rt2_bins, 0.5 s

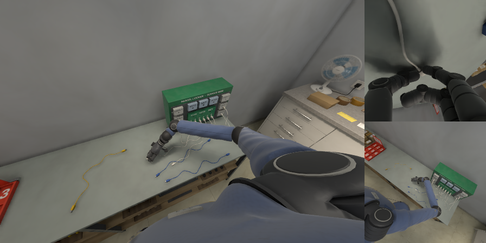R 642 32 25, -3 67 -74, -86 36 36, 0, tips 0 -24 168, 15 1 173, -15 -25 119. Base. Head -24 47. Camera 130 -38 926, 62 -27 -73, -40 -92 0

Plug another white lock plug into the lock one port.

0 128 118 156 128 128 118 255 128 128 128 128 128 128 128 128 128 128 128 128 128 128
